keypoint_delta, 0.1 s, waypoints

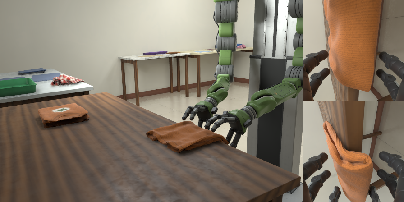R 149 379 1060, -55 38 -74, 36 91 20, 90, tips 18 -53 147, 18 53 147, -18 53 147, -18 -53 146. L 214 380 943, -82 41 -40, 36 91 20, 89, tips 19 53 146, 18 -52 147, -18 -53 147, -18 53 147. Base. Camera 1156, -1 24 97, 100 5 0

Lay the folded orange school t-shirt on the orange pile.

R500500500500500500500500501i500500500m500500500r500500500 L500500499502504503498496501t500500500i500499500m500500500r500500500 B499500501
